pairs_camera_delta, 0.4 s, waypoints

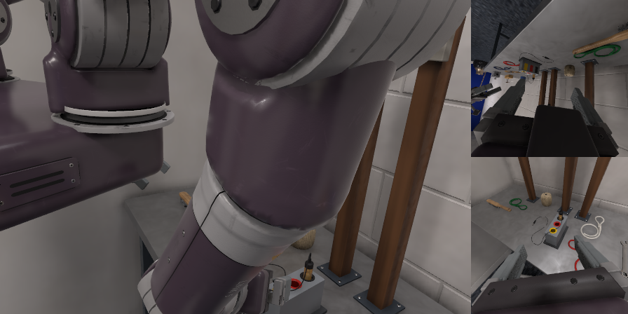R 24 185 504, 32 28 91, 93 7 -35, 94. L -212 46 870, 74 67 -2, 33 -34 88, 94. Base. Camera 546, 5 -94 -32

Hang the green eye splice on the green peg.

R: position x=+0 y=+0 z=+0 | L: position x=+0 y=+0 z=+0 | base forward=+8 left=+15 turn_left=-12.9
